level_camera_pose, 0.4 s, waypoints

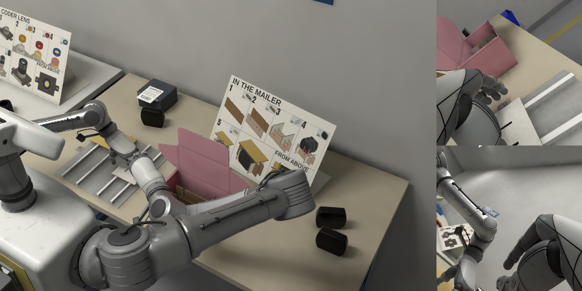R -246 1029 1011, -19 57 80, -46 -77 44, 4, tips 16 36 134, 17 65 135, 7 47 80, -11 43 71. L -329 1223 1179, 3 100 -1, -85 3 53, 104, tips 8 18 128, 25 -121 130, 7 -121 131, -11 -121 127. Base. Camera 1257, -1 68 73, 100 1 0
R439757503481557580454423544004t500500500i500500500m500500500r500500500 L418806545503600499415503553104t500500500i500500500m500500500r500500500 B500500500

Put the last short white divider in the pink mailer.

R439757503481557580454423544003r500501499 L418810544503600499415503553104r500499499
